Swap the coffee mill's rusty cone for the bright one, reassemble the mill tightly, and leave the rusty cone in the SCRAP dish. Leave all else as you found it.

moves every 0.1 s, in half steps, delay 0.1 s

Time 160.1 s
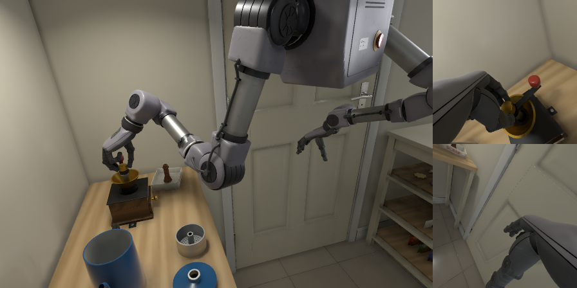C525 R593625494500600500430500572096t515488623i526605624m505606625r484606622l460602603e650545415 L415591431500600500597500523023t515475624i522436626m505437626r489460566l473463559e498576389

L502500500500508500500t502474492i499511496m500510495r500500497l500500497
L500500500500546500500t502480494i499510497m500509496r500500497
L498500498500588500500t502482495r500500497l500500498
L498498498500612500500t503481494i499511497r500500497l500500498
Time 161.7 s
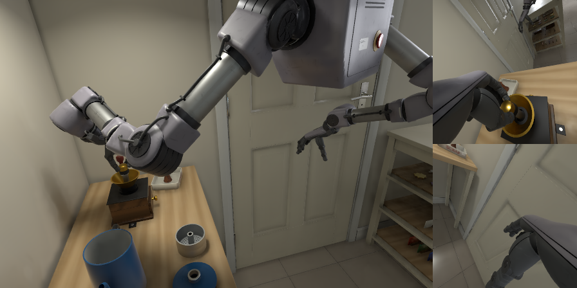C525 R593625494500600500430500572096t515488623i526605624m505606625r484606622l460602603e650545415 L416592431500600500437500422022t515472624i522435625m505437625r488458556l472461551e464552369

Li500499500
Lt500500499i500499500m500499500
Lt500502500i500497500m500497500
Lt500505500i500495500m500494500r500501502l500500502
Li500497500m500494500r500501505l500501505
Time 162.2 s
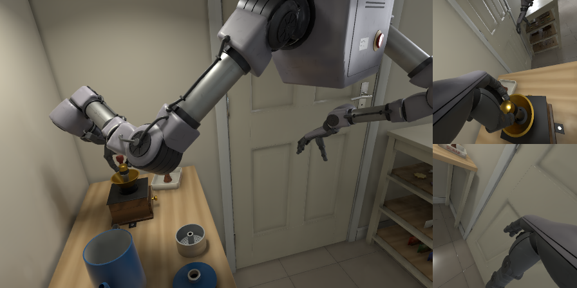C525 R593625494500600500430500572096t515488623i526605624m505606625r484606622l460602603e650545415 L416592431500600500437500422028t515475624i522431625m505432625r488459557l473461552e464552370

L500500500500494500500t500503500m500497500r500501506
L500500500500460502500r500500506l500501504
L500500498500422502500r500500504l500500503
L501500496500402500500
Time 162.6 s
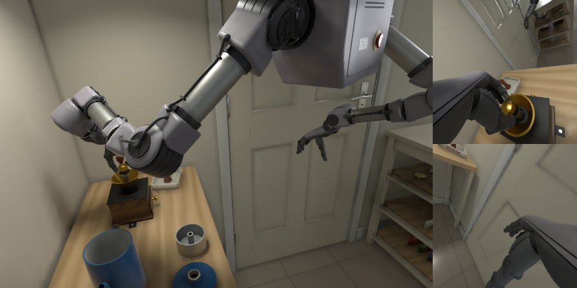C525 R593625494500600500430500572096t515488623i526605624m505606625r484606622l460602603e650545415 L416592431499600499460499408034t515478624i523429625m505429625r489460565l473463558e466550360

L500500500502398500500r500500501
L501500504504396503500r500500501
L504500503504398503500
L502500502502400502500
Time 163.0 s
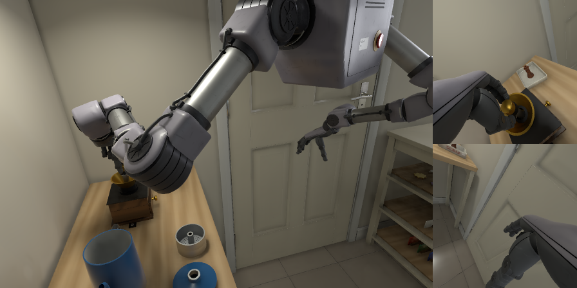C525 R593625494500600500430500572096t515488623i526605624m505606625r484606622l460602603e650545415 L416592430500600499530499405034t515478624i523429625m505429625r489460566l473462559e474548346

L500500502502396502500
L500500502502396502500
L500500500502396502500
L500500500500396502500
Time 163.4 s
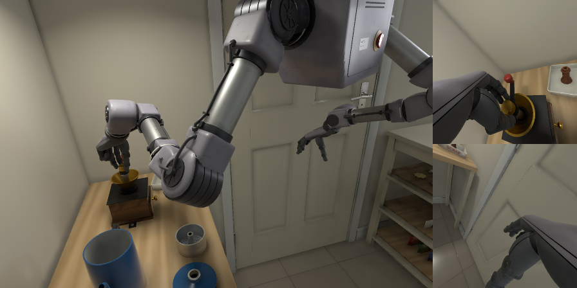C525 R593625494500600500430500572096t515488623i526605624m505606625r484606622l460602603e650545415 L416592430500600500586500448034t515478624i523429625m505429625r489460566l473462559e488565357

L502500502498396500500
L502500502498396500500
L502500502498398500500t500499500i500502500m500501500
L502500500498398502500t500496500i500505500m500505500
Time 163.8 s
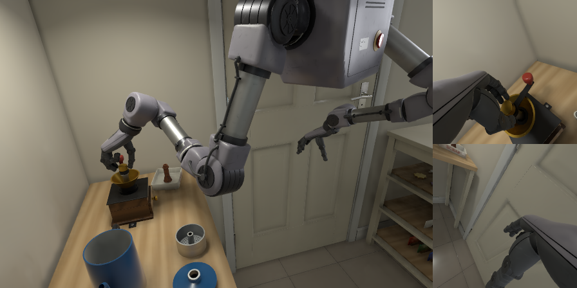C525 R593625494500600500430500572096t515488623i526605624m505606625r484606622l460602603e650545415 L416592430500600501598500519033t515478624i523430625m505429625r489460566l473462559e497576386

L502500500498404502500
L502500502498436500500i500505500m500505500
Lt500497500i500505500m500505500
L500500500i500503500m500505500
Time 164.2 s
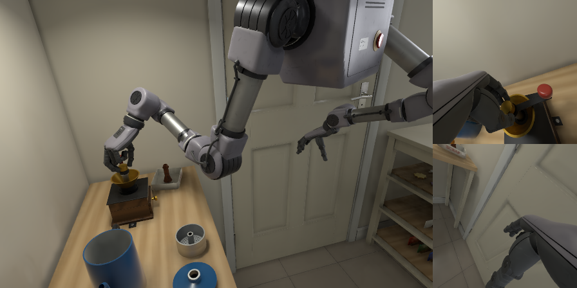C525 R593625494500600500430500572096t515488623i526605624m505606625r484606622l460602603e650545415 L416592431500600501580500560024t515474624i522435626m505435625r489460566l473462559e496575400

L502500500498500500500t500501500m500500499
Lt501490498i500506498m500504498r500500499l500500499
L500500500500508500500t502479494i499511496m500509496r500500497l500500497
L500500500500546500500t502473491i499515495m500513495
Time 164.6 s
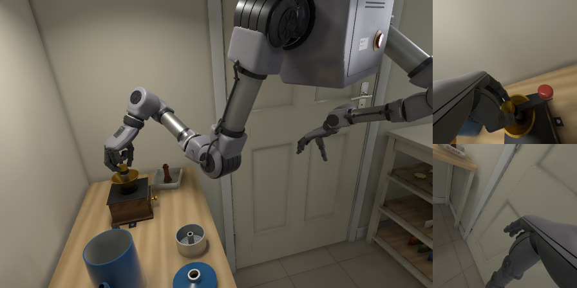C525 R593625494500600500430500572096t515488623i526605624m505606625r484606622l460602603e650545415 L416592431500600500581500559021t516472624i522436625m505437625r489460565l473462558e496575400

L500500500500588500500t502475491r500500497l500500498
L500500498500612500500t503474491i499516495m500513495r500500497l500500498
L498500498500616500500l500500498
L498500498500616500500r500500497l500500498
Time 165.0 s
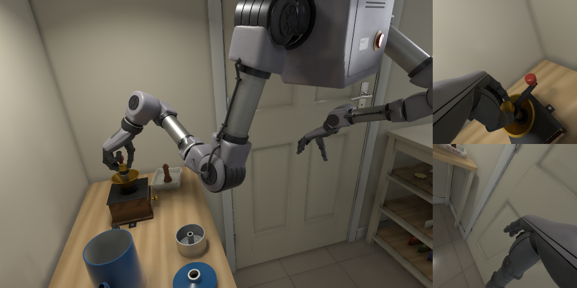C525 R593625494500600500430500572096t515488623i526605624m505606625r484606622l460602603e650545415 L416592431500600499600500493020t515472624i522437625m505438625r489460561l473462555e496575378

L500500498500618500500
L500500498500618498500t502473490r500499497l500499498
L500500498500616498500
L500500498501618496500
